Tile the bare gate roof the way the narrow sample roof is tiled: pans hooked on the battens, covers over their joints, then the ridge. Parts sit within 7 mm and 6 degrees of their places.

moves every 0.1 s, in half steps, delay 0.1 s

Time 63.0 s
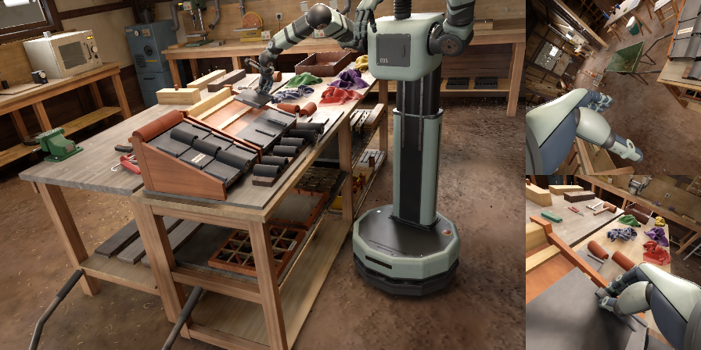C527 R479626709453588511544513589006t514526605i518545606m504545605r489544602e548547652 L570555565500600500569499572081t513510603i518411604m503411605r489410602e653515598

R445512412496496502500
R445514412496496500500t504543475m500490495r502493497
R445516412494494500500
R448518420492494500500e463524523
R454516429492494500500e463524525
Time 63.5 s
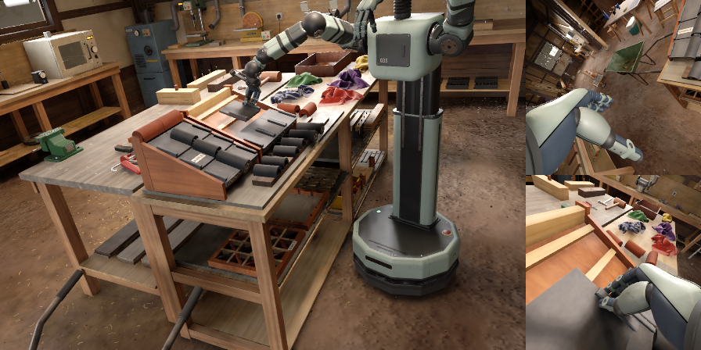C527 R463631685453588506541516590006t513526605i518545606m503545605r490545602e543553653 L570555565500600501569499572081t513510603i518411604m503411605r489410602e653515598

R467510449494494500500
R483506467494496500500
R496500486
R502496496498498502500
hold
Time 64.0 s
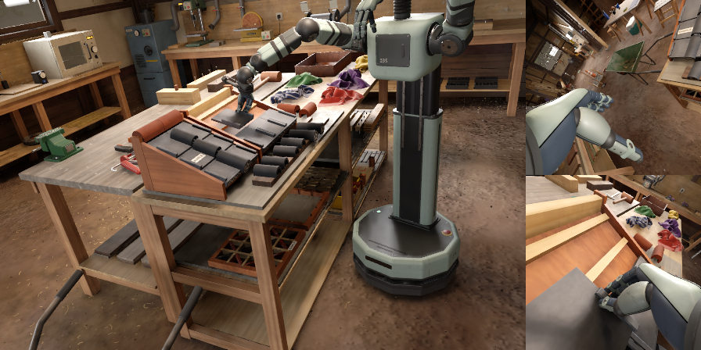C527 R456634674454589501539518590006t513526605i518545606m503545605r490545602e537558657 L570555565500600500569499572081t513510603i518411604m503411605r489410602e653515598

hold
R502496500502498504500
R502498500506496506500
R500510500506496506500
R496522502
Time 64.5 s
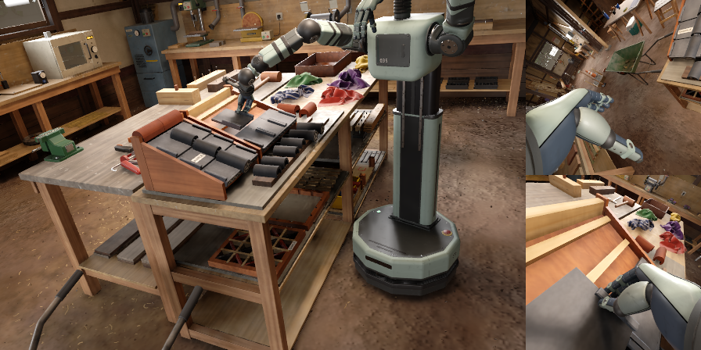C527 R456635674452588503536516592006t513526605i518545606m503545605r490545602e538559656 L570555565500600501569499572081t513510603i518411604m503411605r489410602e653515598

R494528502
R494526500
R494518496498500502500
R494506488498498504500
R498502488496498504500
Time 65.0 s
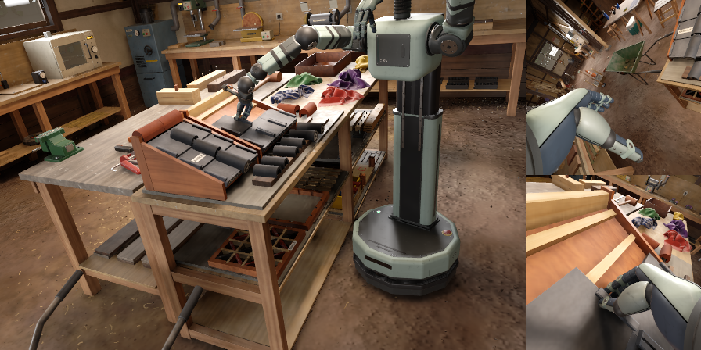C527 R453642674451587503535516592006t513526605i518545606m503546605r490545602e535565656 L570555565500600500569499572081t513510603i518411604m503411605r489410602e653515598

R502504490494498504500
R504504496492496504500
R506504498492496504500e498492504
R506502498
R508500496498498502500
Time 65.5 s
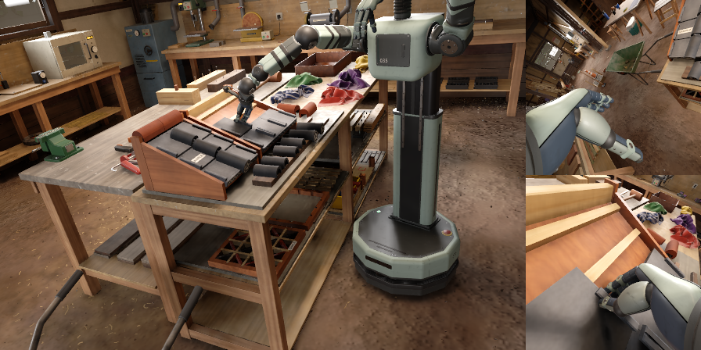C527 R453644672449586498532521592006t513526605i518545606m503546605r490545602e535565656 L570555565500600500569500572081t513510603i518411604m503411605r489410602e653515598

R508500496
R508500496
hold
hold
R504496500
hold
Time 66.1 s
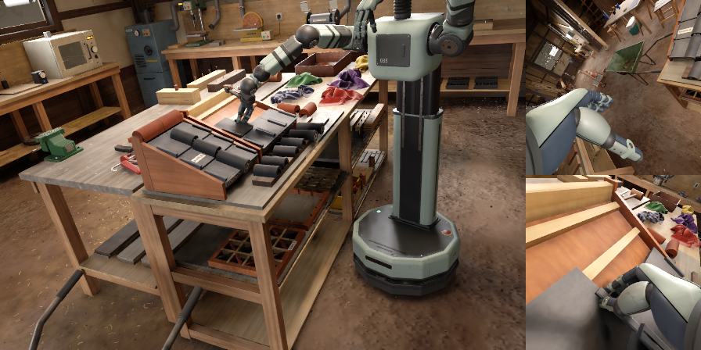C527 R454644672449586498532521592006t513526605i518545606m503546605r490544602e536564656 L570555565500600501569499572081t513510603i518411604m503411605r489410602e653515598

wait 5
Rt503543475
Rt503542476i497475486m501491495
R504498500500500500500t500522492i499487495m501495498r500497498
Rt501500500i500501500m500499500r500501500
Rt500499500m500501500
Ri499501500
Rt499500500m500501500r500501500
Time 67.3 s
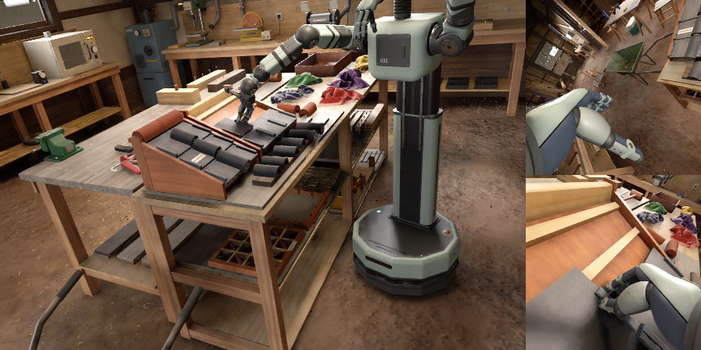C527 R454644672449586498532521592010t514524606i519547606m503546606r490546602e536564656 L570555565500600500569499572081t513510603i518411604m503411605r489410602e653515598

Ri500501500m500502500r500502500
Rt499497499i500506499m500506500r500506500
Rt499495498i500511498m500509499r500508500
Ri499512498m500509500r500510500
Rt500498500i499507500
Rt500501500i499502500
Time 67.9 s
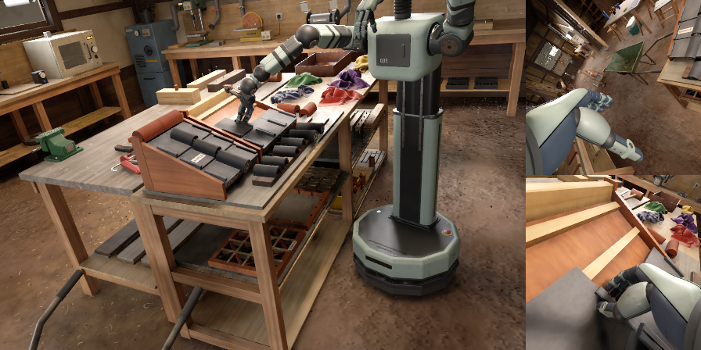C527 R454644671449586498532521592023t513520604i518556605m503555605r490554602e536564656 L570555565500600501569499572081t513510603i518411604m503411605r489410602e653515598

Ri500499501
hold
hold
R502486500
R502472500
R502454500
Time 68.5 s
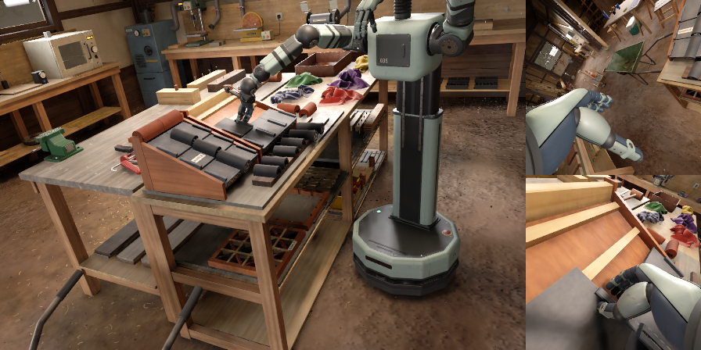C527 R454644671449586498532521592024t513521604i518558606m503558605r490558602e536564656 L570555565500600501569499572081t513510603i518411604m503411605r489410602e653515598

R504438502
R504422502
R504414502
R504412500
R502410500
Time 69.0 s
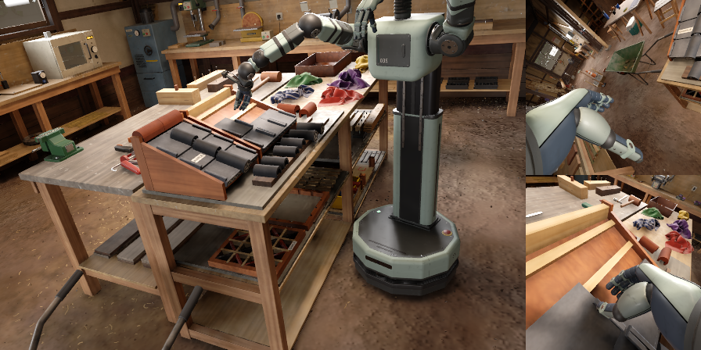C527 R454627672449586498532521592024t513521604i518558606m503558605r490558602e539553657 L570555565500600501569499572081t513510603i518411604m503411605r489410602e653515598

R502410502
R502412502
R502410500
R504410500
R504414502
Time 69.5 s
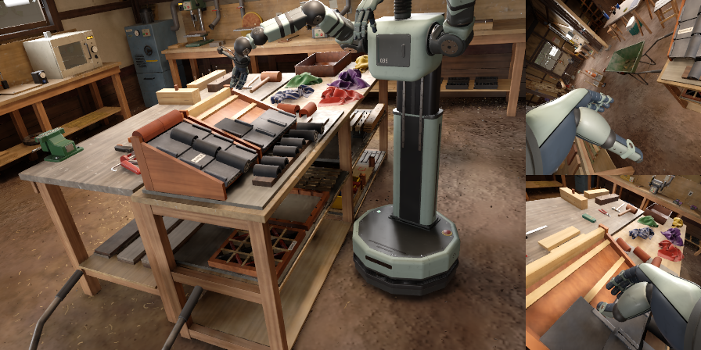C527 R454603671449586498532521592024t513521604i518558606m503558605r490558602e544543660 L570555565500600501569499572081t513510603i518411604m503411605r489410602e653515598

R504422502
R502440502
R502460502
R502480502
hold
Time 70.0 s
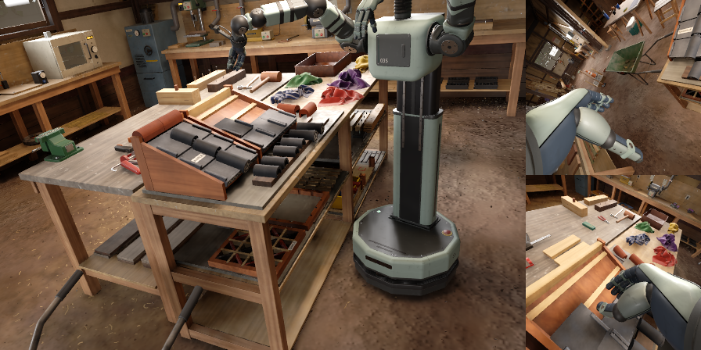C527 R455585672449586498532521592024t513521604i518558606m503558605r490558602e545538663 L570555565500600501569499572081t513510603i518411604m503411605r489410602e653515598

hold
B499499499
B493495494
B482487484
B469479473
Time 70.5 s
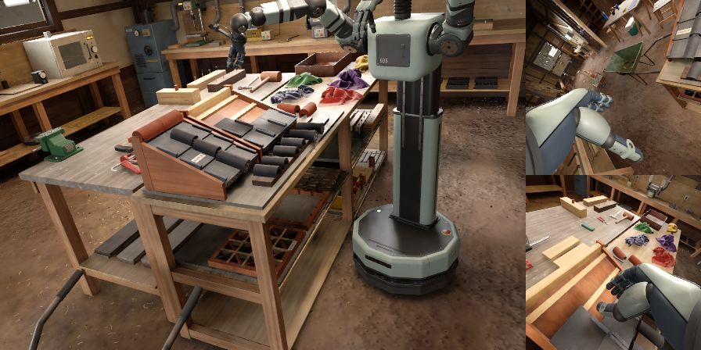C527 R455585675449586499533521592024t513521604i518558606m503558605r490558602e546538665 L569555567500600501570499571081t513510603i518411604m503411605r489410602e653515599

B459473464
B453469459
B453468459
B458471463
R500500486502498500500 B467477470
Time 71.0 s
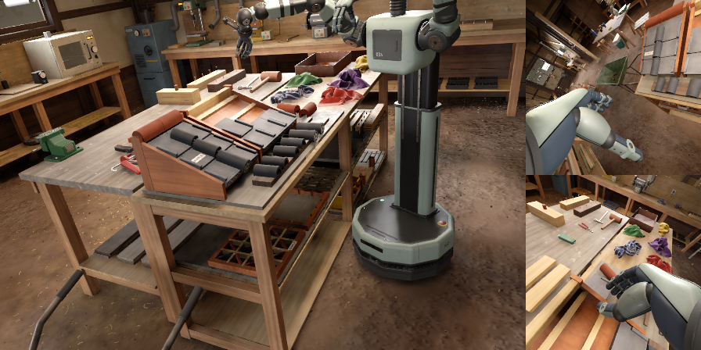C527 R462584730449586505545522586024t513521604i518558606m503558605r490558602e550537702 L561554608500600500579500561081t513510603i518411604m503411605r489410602e648515623

R501500482 B478485480
hold
L502502490
hold
hold
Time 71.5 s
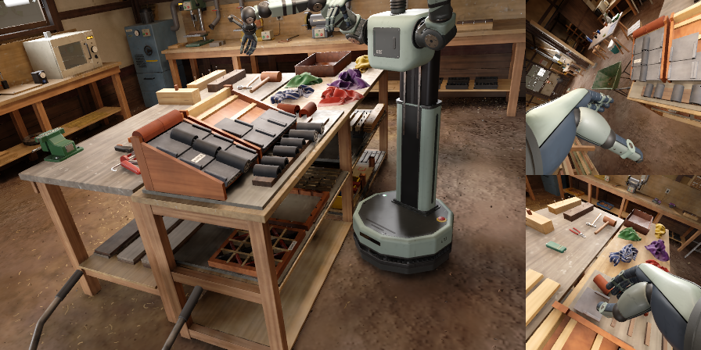C527 R466584745449586508549521585024t513521604i518558606m503558605r490558602e554538719 L559555618500600501582499557081t513510603i518411604m503411605r489410602e646515634

hold
hold
hold
hold
hold
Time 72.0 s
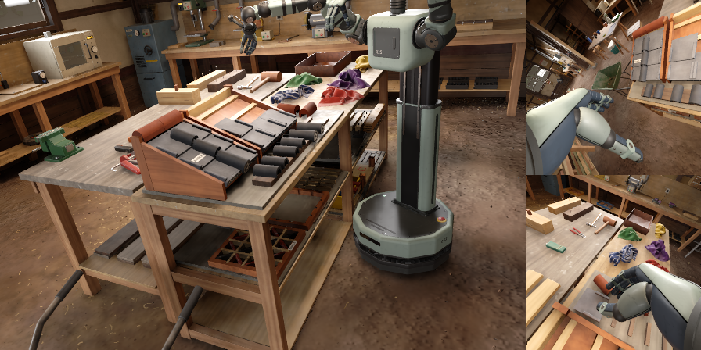C527 R466584747449586508549521585024t513521604i518558606m503558605r490558602e554537719 L559554620500600500582500557081t513510603i518411604m503411605r489410602e646515634

hold
hold
R506504504e498510500 L506504504e496508500
R506514504e496522500 L506514504e496518500
R504528500e496536502 L504528500e494532500
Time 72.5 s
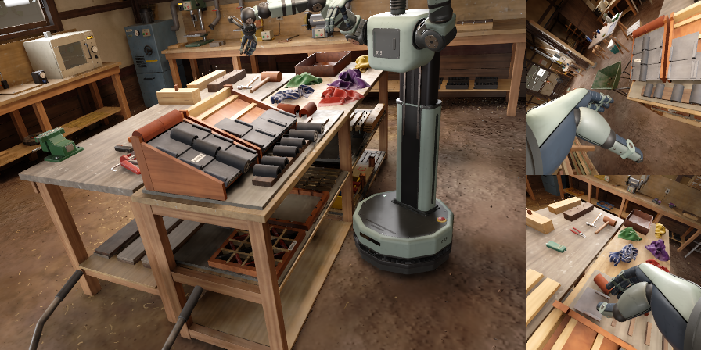C527 R466586746449586508549521585024t513521604i518558606m503558605r490558602e554538719 L559556619500600500582499557081t513510603i518411604m503411605r489410602e646515634

R502540498e496544500 L502540498e494542500
R502550498e496548500 L500550498e496546496
R502550500e496548500 L502552500e498546494
R504544502e496546500 L504546500e498544496
R504538502e496546500 L506540502e496542500
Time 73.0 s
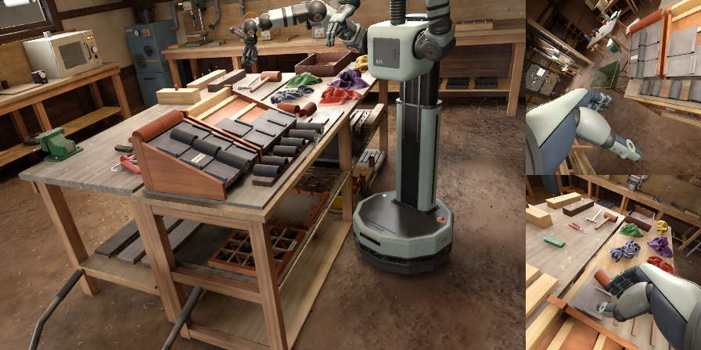C527 R466598746449586508549521585024t513521604i518558606m503558605r490558602e554548719 L559568619500600501582499557081t513510603i518411604m503411605r489410602e646526634

R504538500e496546500 L504538502e496542500
R504536500e496546500 L502538500e494542500
R502538500e496544502 L502538498e494542500
R502540500e496544502 L504540500e496542500
R504540500e496544502 L504540500e496542500
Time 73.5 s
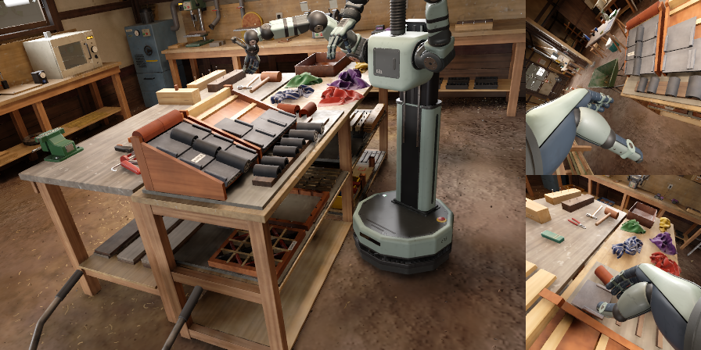C527 R466609746449586508549521585024t513521604i518558606m503558605r490558602e554559719 L559579619500600500582499557081t513510603i518411604m503411605r489410602e646537634

R504538500e496546500 L504540500e496542500
R504538500e496546500 L504540500e494542500
R504538500e496546500 L502540502e494544500
R502540500e496546500 L502540502e494544500
R502538500e496546500 L502540500e496542500
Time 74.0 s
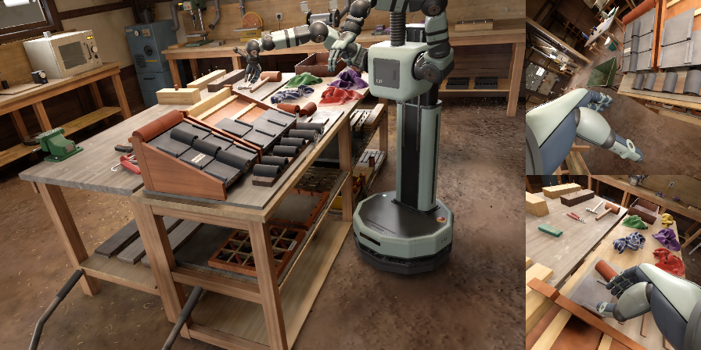C527 R466620746449586508549521585024t513521604i518558606m503558605r490558602e554570719 L559590619500600500582500557081t513510603i518411604m503411605r489410602e646548634

R504532502e496544502 L504534500e496540504
R504520500e498538502 L504522500e494536508
R504508500
hold
hold
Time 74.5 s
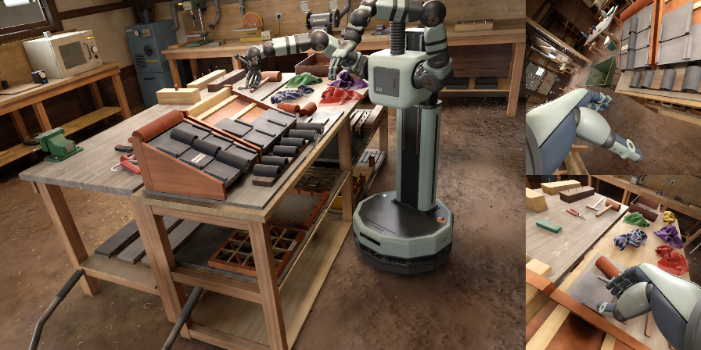C527 R466626746449586508549521585024t513521604i518558606m503558605r490558602e554579719 L559596619500600501582499557081t513510603i518411604m503411605r489410602e646557635

hold
hold
R502500502502494498500t500499500i500501500m500501500r500502500
R504498504502488494500t500495500i500505500m500505500r500505500
R510496510504478486500t500492500i500508500m500508500r500508500
R514494516507468480500t500489500i500510500m500510500r500510500
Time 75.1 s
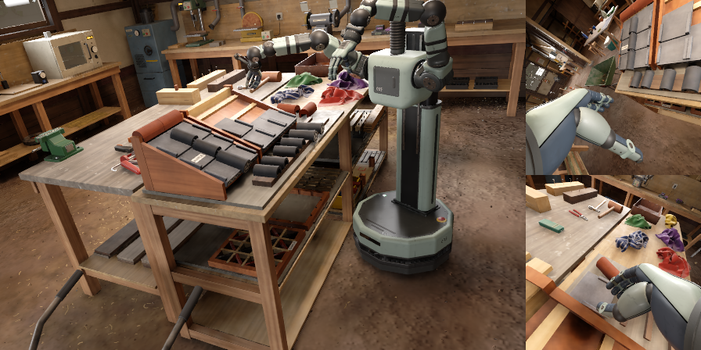C527 R466626746451587506545519587027t513520604i518559606m503559605r490560602e554579719 L559596619500600500582499557081t513510603i518411604m503411605r489410602e646557635

R517494521509458478500t500489500i500511500m500511500r500511500
R521494525509452476500t500488500i500511500m500511500r500512500
R523494529507448476500t500488500i500512500m500512500r500512500
R523496531505448478500t500489500i500511500m500511500r500511499
R521496531503446480500
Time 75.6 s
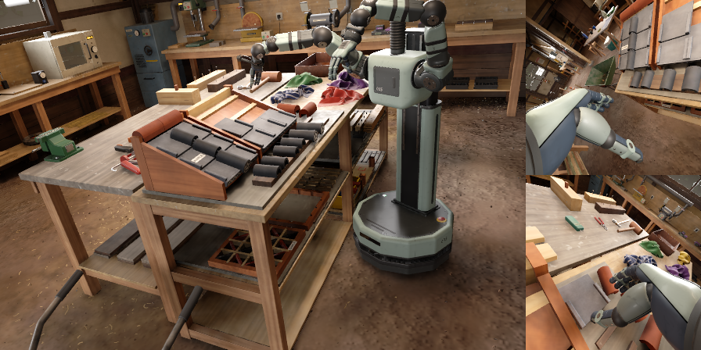C527 R471625752469595497511506599059t513503605i518576606m503575606r490576603e558576717 L559596619500600501582499557081t513510603i518411604m503411605r489410602e646557635

R521496533501446482500
R523498535498446484500r500501500
R523498537496444484500
R523498539494444486500e497486530
R521500539494444488500
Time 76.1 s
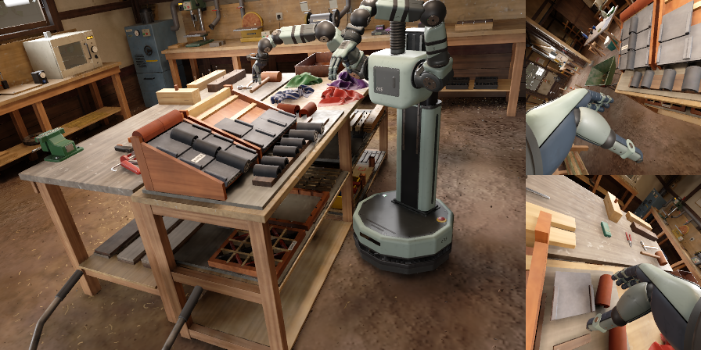C527 R477625760490599487462508592074t513496604i518583606m503583605r490583602e562570720 L559596619500600501582499557081t513510603i518411604m503411605r489410602e646557634

R519504539492444490500
R519506543490444492500
R519506545490444496500
R517510545488444498500
R513514544488444498500
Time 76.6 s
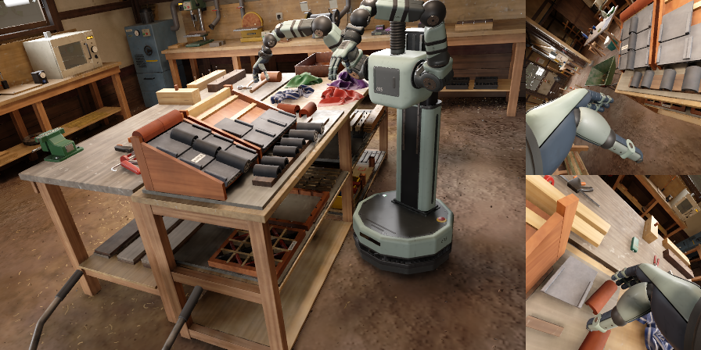C527 R482626771508598479423519560074t513496604i518583606m503583605r490583602e560566734 L559596619500600500582499557081t513510603i518411604m503411605r489410602e646557635

R507520546488442500500
R503526544488444502500
R499532542486444504500
R493538538488444508500
R487546534490444510500
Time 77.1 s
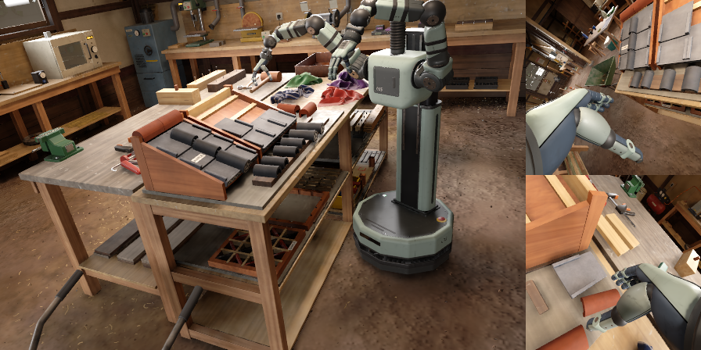C527 R483633783520595475403523511074t513496604i518583606m503583605r490583602e555569760 L559596619500600500582499557081t513510603i518411604m503411605r489410602e646557635

R481552525490444512500
R481558519492444514500
R482564515495446518500
R482568509497448520500
R488564506501456522500
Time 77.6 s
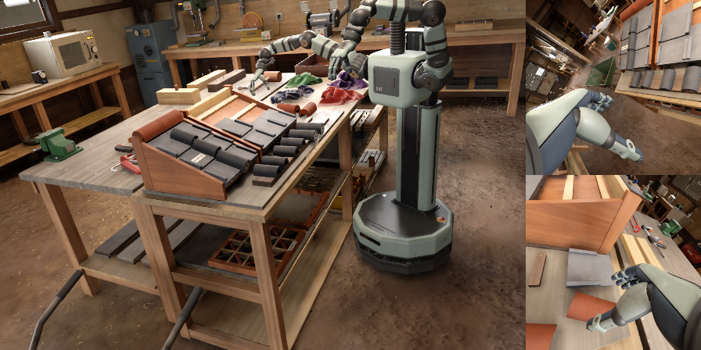C527 R478648790521595479410511459074t513496604i518583606m503583605r490583602e548590786 L559596619500600500582499557081t513510603i518411604m503411605r489410602e646557634

R494556504503464522500
R500540498506472516500
R504526498504484510500
hold
R504502498500498502500
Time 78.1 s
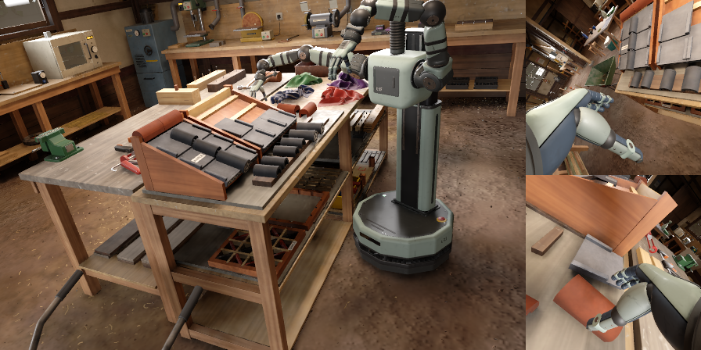C527 R475662791512598487426500433074t513496604i518583606m503583605r490583602e546606793 L559596619500600500582499557081t513510603i518411604m503411605r489410602e646557634

hold
hold
hold
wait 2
R506496496
hold
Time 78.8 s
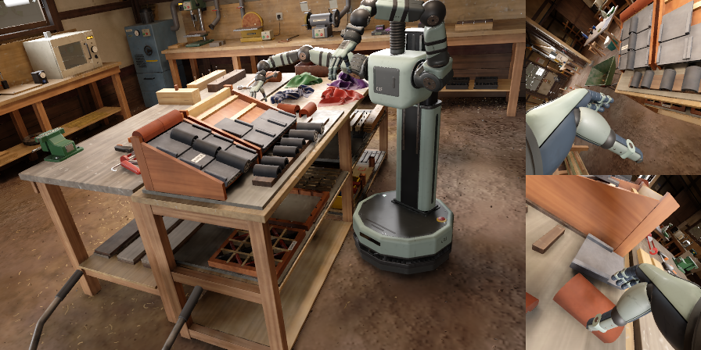C527 R475662791511599487426500433074t513496604i518583606m503583605r490583602e546606793 L559596619500600500582499557081t513510603i518411604m503411605r489410602e646557634

hold
hold
R508510502502502500500e498492498
R510522504e498492496
R510532504502502498500e498498496
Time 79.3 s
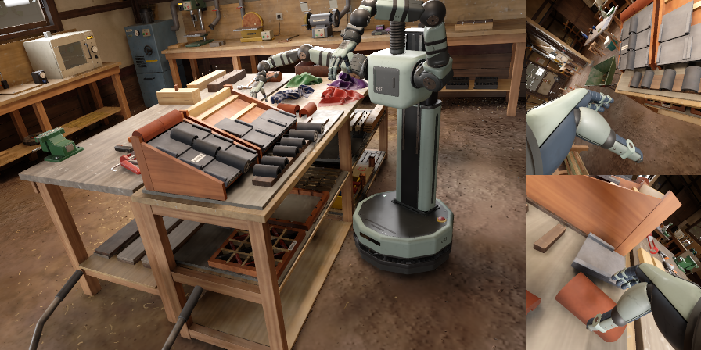C527 R476664791511599488426500433074t513496604i518583606m503583605r490583602e546605792 L559596619500600500582499557081t513510603i518411604m503411605r489410602e646557634

R508538504
R506538502
R506534500
R504522498
R504512498
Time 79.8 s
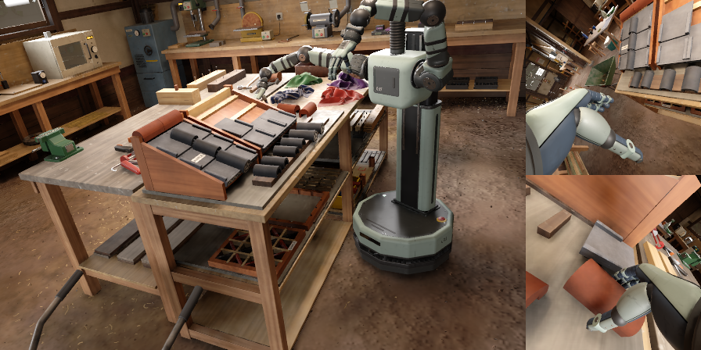C527 R477674792512599489425501433074t513496604i518583606m503583605r490583602e545607792 L559596619500600500582499557081t513510603i518411604m503411605r489410602e646557634

R504504500
R504500500
hold
Rt500502500m501499500r500498500
Rt500505500i500497500m501496500r500495500
Rt500505500r500495500
Rt500505500i500497500m500496500r500495500
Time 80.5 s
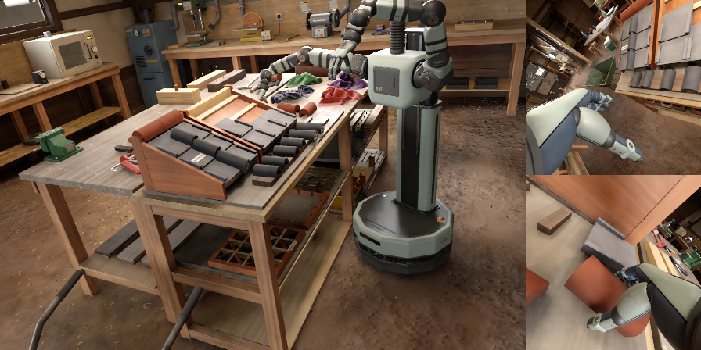C527 R477675792512599489425501433071t513498605i518582606m504582605r490581602e544608792 L559596619500600500582499557081t513510603i518411604m503411605r489410602e646557634

Rt500505500i500497500m500495500r500495500
Rt500505500m500495500r500495500
Rt500505500m500495500r500495500
Rt500505500i500498500m500495500r500495500
Rt500504500m500495500r500495500
